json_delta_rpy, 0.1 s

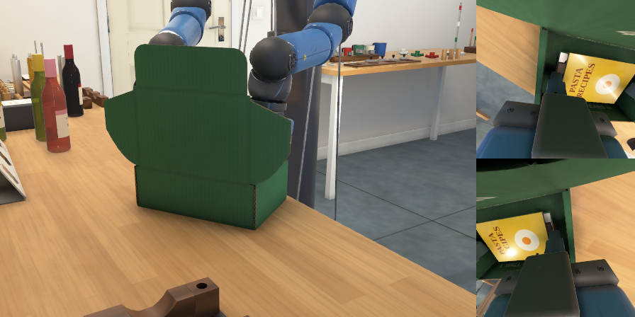R 610 5 57, 10 8 -99, 2 -100 -7, 0. L 606 186 56, 11 -7 -99, 1 -100 7, 0. Base. Camera 1380 519 371, -86 -41 -30, -43 90 0

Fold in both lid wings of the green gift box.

{"right": {"position": {"x": 1.7, "y": -2.9, "z": 18.8}, "rotation": {"roll": -0.2, "pitch": -0.7, "yaw": 0.0}}, "left": {"position": {"x": 1.2, "y": 2.8, "z": 17.8}, "rotation": {"roll": 0.2, "pitch": -0.4, "yaw": 0.0}, "grip": 0.01}}
